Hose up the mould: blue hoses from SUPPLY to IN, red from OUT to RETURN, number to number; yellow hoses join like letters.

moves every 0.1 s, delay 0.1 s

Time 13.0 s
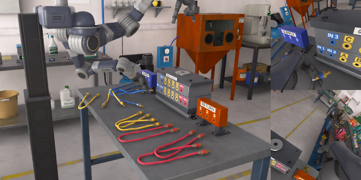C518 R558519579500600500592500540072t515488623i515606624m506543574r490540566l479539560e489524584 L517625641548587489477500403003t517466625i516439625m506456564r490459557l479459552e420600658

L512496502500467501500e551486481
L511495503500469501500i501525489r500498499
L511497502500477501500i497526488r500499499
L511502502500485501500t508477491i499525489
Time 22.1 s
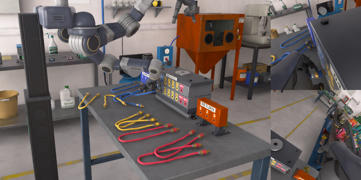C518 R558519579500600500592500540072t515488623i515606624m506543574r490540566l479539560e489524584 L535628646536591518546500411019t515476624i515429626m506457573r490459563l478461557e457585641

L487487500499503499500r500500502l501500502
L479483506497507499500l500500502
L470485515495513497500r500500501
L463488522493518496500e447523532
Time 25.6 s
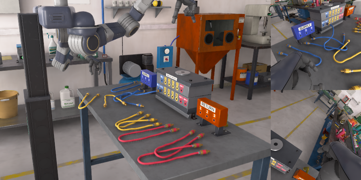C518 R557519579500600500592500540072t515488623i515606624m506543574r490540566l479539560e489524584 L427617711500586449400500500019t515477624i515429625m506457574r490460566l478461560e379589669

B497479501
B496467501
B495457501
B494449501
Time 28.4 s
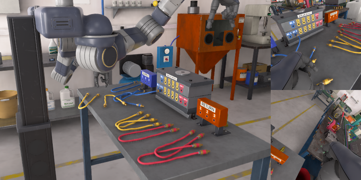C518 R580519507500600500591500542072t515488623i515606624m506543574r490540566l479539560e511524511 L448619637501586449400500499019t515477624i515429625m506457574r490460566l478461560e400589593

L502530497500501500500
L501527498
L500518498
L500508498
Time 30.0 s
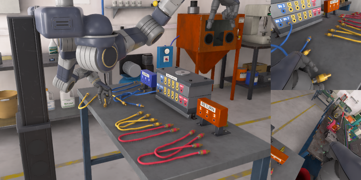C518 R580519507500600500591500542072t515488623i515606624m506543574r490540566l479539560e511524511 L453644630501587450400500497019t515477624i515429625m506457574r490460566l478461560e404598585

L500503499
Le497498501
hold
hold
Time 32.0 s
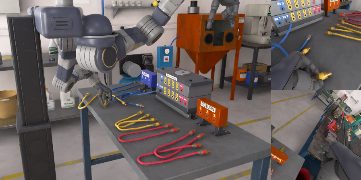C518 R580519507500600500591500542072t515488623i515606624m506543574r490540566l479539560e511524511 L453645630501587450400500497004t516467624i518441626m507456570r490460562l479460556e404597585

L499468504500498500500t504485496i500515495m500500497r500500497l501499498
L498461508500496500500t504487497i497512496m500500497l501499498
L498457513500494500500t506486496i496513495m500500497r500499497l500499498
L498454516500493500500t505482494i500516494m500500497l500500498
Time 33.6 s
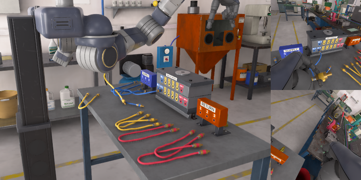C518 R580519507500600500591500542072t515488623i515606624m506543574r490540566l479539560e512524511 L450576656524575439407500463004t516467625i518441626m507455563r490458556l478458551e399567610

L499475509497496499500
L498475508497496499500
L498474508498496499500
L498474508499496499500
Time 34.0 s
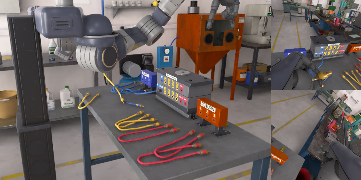C518 R580519507500600500591500542072t515488623i515606624m506543574r490540566l479539560e512524511 L450565660529571437409500458004t518467625i518441626m507455563r490457556l478458551e401559613

L498474507500496500500
L498475507501496500500
L498477507501496500500
L498483505
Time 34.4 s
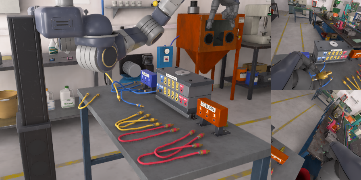C518 R580519507500600500591500542072t515488623i515606624m506543574r490540566l479539560e512524511 L450554665534571438412500452004t518467625i518441626m507455563r490457556l478458551e402551616

L499488502500499500500
L500494500500499500500t505474490
hold
L499499498
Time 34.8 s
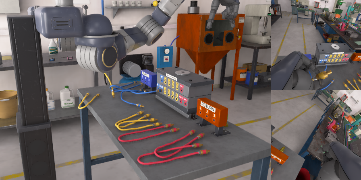C518 R580519507500600500591500542072t515488623i515606624m506543574r490540566l479539560e512524511 L450549667535571439413500450004t519467625i518441626m507455563r490457556l478458551e403546617

hold
hold
hold
hold
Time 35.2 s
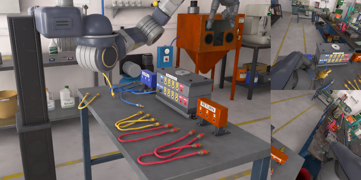C518 R580519507500600500591500542072t515488623i515606624m506543574r490540566l479539560e512524511 L449549667536571439414500450004t521467625i518441626m507455563r490457556l478458551e403546617

L499498497
hold
hold
Lt500475490
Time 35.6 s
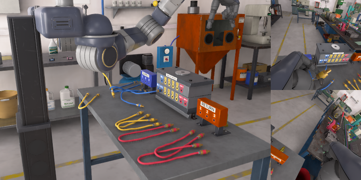C518 R580519507500600500591500542072t515488623i515606624m506543574r490540566l479539560e512524511 L449549667536571439414500450004t521467625i518441626m507455563r490457556l478458551e403546617

L500499498
hold
hold
hold
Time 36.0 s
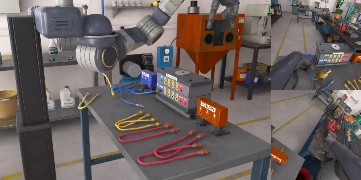C518 R580519507500600500591500542072t515488623i515606624m506543574r490540566l479539560e512524511 L449549667536571439414500450004t520467625i518440626m507455563r490457556l478458551e403546617

hold
hold
L498496496
L497493495500499500500
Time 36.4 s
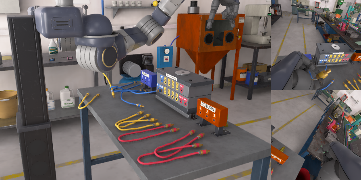C518 R580519507500600500591500542072t515488623i515606624m506543574r490540566l479539560e512524511 L449549667536571439413500450004t520467625i518440626m507455563r490457556l478458551e403546617

L496489493500498500500
L495485490500497500500e491500497
L494483489501497500500e489500496
L494482489501497500500
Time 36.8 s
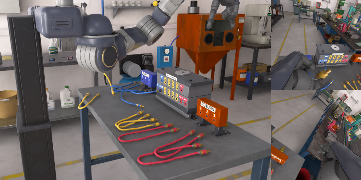C518 R580519507500600500591500542072t515488623i515606624m506543574r490540566l479539560e512524511 L448545664537571440415500447004t520467625i518440626m507455563r490457556l478458551e400547616

L494481489500497500500
L495482489500497500500
L495483489500496500500
L494482489500496500500
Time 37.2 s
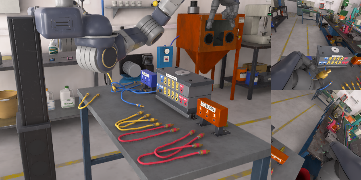C518 R580519507500600500591500542072t515488623i515606624m506543574r490540566l479539560e512524511 L446537660540571442418500443004t520467625i518440626m507455563r490457556l478458551e396547615

L494482489500497500500
L495484490500498500500
L496488492500498500500
L497492494
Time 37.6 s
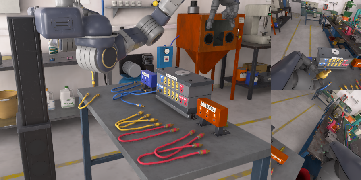C518 R580519507500600500591500542072t515488623i515606624m506543574r490540566l479539560e512524511 L444530656543571444421500439004t520467625i518440626m507455563r490457556l478458551e393546614

hold
hold
hold
hold
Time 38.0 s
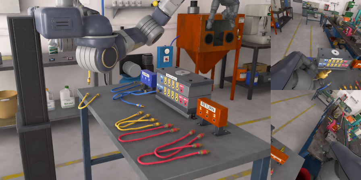C518 R580519507500600500591500542072t515488623i515606624m506543574r490540566l479539560e512524511 L443528655543571444421500438004t520467625i518440626m507455563r490457556l478458551e393545613

hold
hold
hold
hold
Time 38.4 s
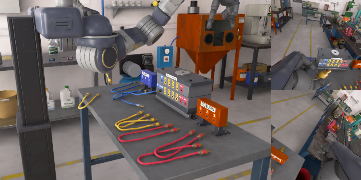C518 R580519507500600500591500542072t515488623i515606624m506543574r490540566l479539560e512524511 L443528655543571444421500439004t520467625i518440626m507455563r490457556l478458551e393545613

hold
Lt500475490
hold
hold
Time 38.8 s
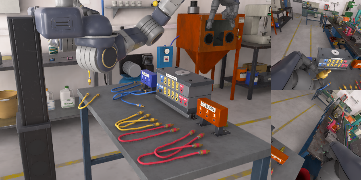C518 R580519507500600500591500542072t515488623i515606624m506543574r490540566l479539560e512524511 L443528655543571444421500439004t520467625i518440626m507455563r490457556l478458551e393545613

hold
hold
hold
hold
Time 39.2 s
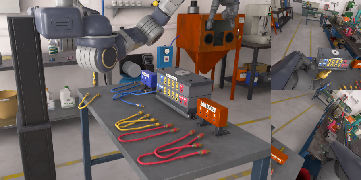C518 R580519507500600500591500542072t515488623i515606624m506543574r490540566l479539560e512524511 L443528655543571444421500439004t520467625i518440626m507455563r490457556l478458551e393545613

hold
hold
hold
hold
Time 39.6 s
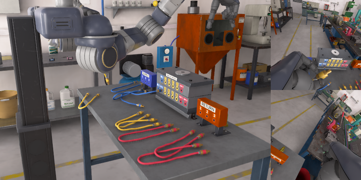C518 R580519507500600500591500542072t515488623i515606624m506543574r490540566l479539560e512524511 L443528655543571444421500439004t520467625i518440626m507455563r490457556l478458551e393545613

hold
Lt500476490i503526488
hold
hold
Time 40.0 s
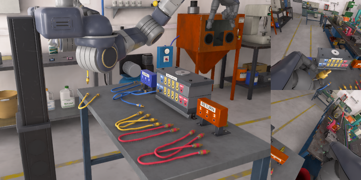C518 R580519507500600500591500542072t515488623i515606624m506543574r490540566l479539560e512524511 L443528655543571444421500439004t520467625i517441626m507455563r490457556l478458551e393545613

hold
hold
hold
hold
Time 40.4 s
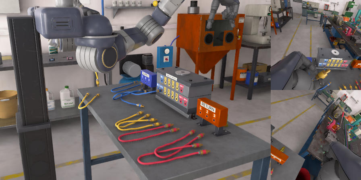C518 R580519507500600500591500542072t515488623i515606624m506543574r490540566l479539560e512524511 L443528655543571444421500439004t520467625i516441626m507455563r490457556l478458551e393545613

Lt499476491
hold
hold
hold
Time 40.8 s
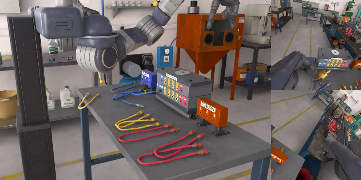C518 R580519507500600500591500542072t515488623i515606624m506543574r490540566l479539560e512524511 L443528655543571444421500439004t519467625i516441626m507455563r490457556l478458551e393545613

hold
hold
hold
hold
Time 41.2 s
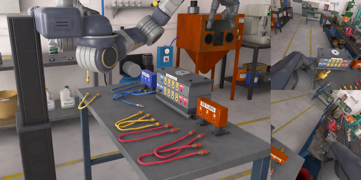C518 R580519507500600500591500542072t515488623i515606624m506543574r490540566l479539560e512524511 L443528655543571444421500439004t519467625i516441626m507455563r490457556l478458551e393545613

Lt498476491
hold
hold
hold
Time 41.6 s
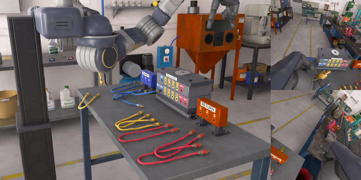C518 R580519507500600500591500542072t515488623i515606624m506543574r490540566l479539560e512524511 L443528655543571444421500439004t517467625i516441626m507455563r490457556l478458551e393545613

hold
hold
hold
hold
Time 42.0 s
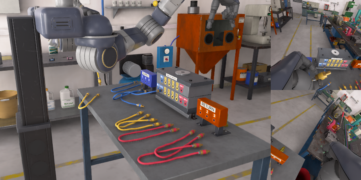C518 R580519507500600500591500542072t515488623i515606624m506543574r490540566l479539560e512524511 L443528655543571444421500439004t516467625i516441626m507455563r490457556l478458551e393545613

Lt502475490
hold
hold
hold
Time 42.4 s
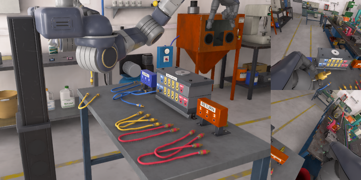C518 R580519507500600500591500542072t515488623i515606624m506543574r490540566l479539560e512524511 L443528655543571444421500439004t516467625i516441626m507455563r490457556l478458551e393545613

hold
hold
hold
hold
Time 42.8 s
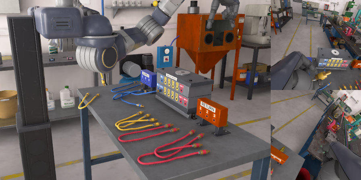C518 R580519507500600500591500542072t515488623i515606624m506543574r490540566l479539560e512524511 L443528655543571444421500439004t516467625i516441626m507455563r490457556l478458551e393545613

hold
hold
L504501491501498500500
L511505483501496500500e494518494
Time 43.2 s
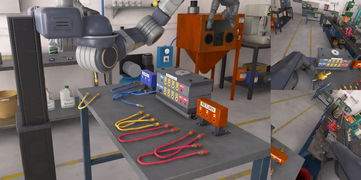C518 R580519507500600500591500542072t515488623i515606624m506543574r490540566l479539560e512524511 L443528655543571444421500439004t516467625i516441626m507455563r490457556l478458551e393545613

L519510473501494501500
L525513464502492502500t503475491
L529516458502490502500
L532517456502489502500e498533486
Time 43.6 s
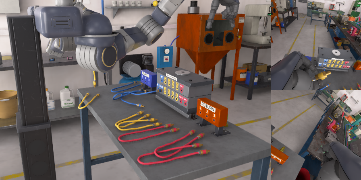C518 R580519507500600500591500542072t515488623i515606624m506543574r490540566l479539560e512524511 L452533645547573450427500432004t516467625i516441626m507455563r490457556l478458551e390557609

L532519456502489502500e499527487
L530521457502489502500e502526488
L527526459502489502500e502526486
L526531462502488502500
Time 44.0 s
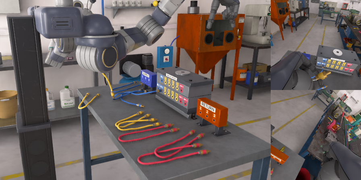C518 R580519507500600500591500542072t515488623i515606624m506543574r490540566l479539560e512524511 L466542627552576461440500420004t517467625i516441626m507455563r490457556l478458551e390571603

L524535464502487503500
L523538465502486503500
L524538467501486503500
L526537470501487503500
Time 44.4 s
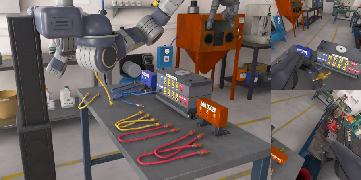C518 R580519507500600500591500542072t515488623i515606624m506543574r490540566l479539560e511524511 L477558612556579474458500409004t517467625i516441626m507455563r490457556l478458551e393583596

L531535479501487503500e522514498
L536532488501487503500e528508506
L541531497501487503500e535505511
L544532502501486503500e539504512
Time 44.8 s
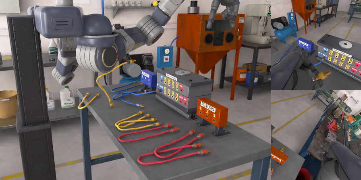C518 R580519507500600500591500542072t515488623i515606624m506543574r490540566l479539560e511524511 L492574603556581486477499403004t517467625i516441626m507455563r490457556l478458551e403590594

L541536500501485503500e540505506
L538540496501483503500e540507500
L537541495501482503500e543506497
L537541495501482503500e545504495
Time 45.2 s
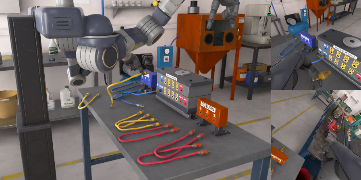C518 R580519507500600499591500542072t515488623i515606624m506543574r490540566l479539560e511524511 L510591603554584499499499400004t517467625i516441626m507455563r490457556l478458551e421592597

L539540497500483503500e546500494
L541537500500485503500e547497493
L539533501500486503500e546494491
L536530500499487502500e543493489
